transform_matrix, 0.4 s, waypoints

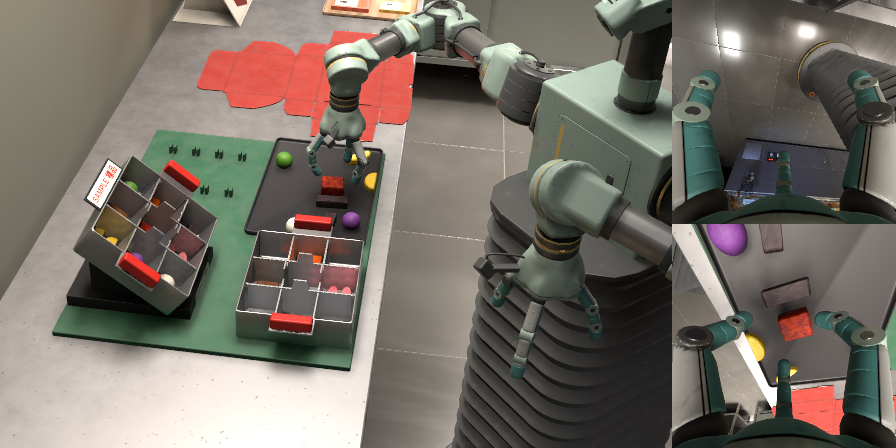R 234 -530 87, 0 0 -100, 15 -99 0, 78, tips 0 -47 147, 41 24 147, -40 23 147. L 418 233 311, 0 0 -100, 0 -100 0, 142, tips 0 82 147, 71 -41 147, -71 -41 147. Base. Camera 1261 944 1259, -46 -66 -59, -84 54 4
right matrix: 0.989 0.149 0.001 0.234 0.149 -0.989 0.001 -0.530 0.001 -0.001 -1.000 0.087; gripper: 0.078; thumb: 0.000 -0.047 0.147; index: 0.041 0.024 0.147; middle: -0.040 0.023 0.147
left matrix: 1.000 0.001 -0.002 0.418 0.001 -1.000 0.002 0.233 -0.002 -0.002 -1.000 0.311; gripper: 0.142; thumb: 0.000 0.082 0.147; index: 0.071 -0.041 0.147; middle: -0.071 -0.041 0.147
base: 0.000 0.000 0.000

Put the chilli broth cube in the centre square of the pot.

right matrix: 0.990 0.140 0.000 0.234 0.140 -0.990 0.002 -0.530 0.000 -0.002 -1.000 0.043; gripper: 0.079; thumb: 0.000 -0.048 0.147; middle: -0.041 0.024 0.147
left matrix: 1.000 0.001 -0.002 0.418 0.001 -1.000 0.000 0.233 -0.002 0.000 -1.000 0.311
